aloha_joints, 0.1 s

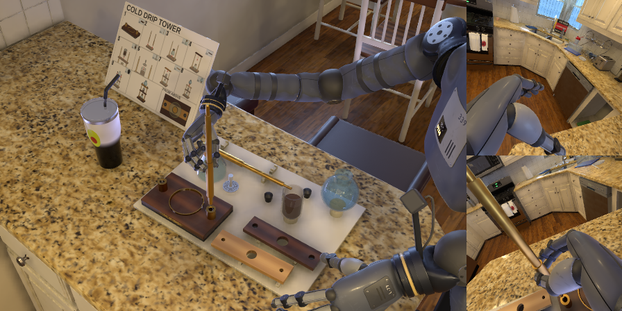R joints 45 25 -27 67 95 -69 4, 621 -98 225, -36 78 -52, 91 42 0, 13, tips 14 33 124, 23 61 125, 6 61 125, -10 43 56, -22 42 51. L joints 9 49 35 140 53 -92 85, 451 368 438, 63 -50 -59, -65 -76 -5, 96, tips 15 12 123, 21 -106 124, 4 -106 125, -13 -107 122, -28 -104 102. Torso joints 888. Base. Camera 552 806 1110, 1 -73 -69, -100 -1 0
[0.155, 0.853, 0.619, 2.446, 0.924, -1.609, 1.478, 1.00, 0.015, 0.012, 0.123, 0.021, -0.106, 0.124, 0.004, -0.106, 0.125, -0.013, -0.107, 0.122, -0.028, -0.104, 0.102, 0.778, 0.431, -0.470, 1.163, 1.652, -1.207, 0.065, 0.14, 0.014, 0.033, 0.124, 0.023, 0.061, 0.125, 0.006, 0.061, 0.125, -0.010, 0.043, 0.056, -0.022, 0.042, 0.051, 0.888, 0.000, 0.000, 0.000]

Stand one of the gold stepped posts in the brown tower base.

[0.154, 0.851, 0.621, 2.447, 0.925, -1.609, 1.477, 1.00, 0.015, 0.012, 0.123, 0.021, -0.106, 0.124, 0.004, -0.106, 0.125, -0.013, -0.107, 0.122, -0.028, -0.104, 0.102, 0.762, 0.419, -0.468, 1.132, 1.652, -1.199, 0.027, 0.00, 0.015, 0.051, 0.118, 0.022, 0.052, 0.122, 0.005, 0.052, 0.121, -0.010, 0.043, 0.056, -0.022, 0.042, 0.051, 0.888, 0.000, 0.000, -0.001]
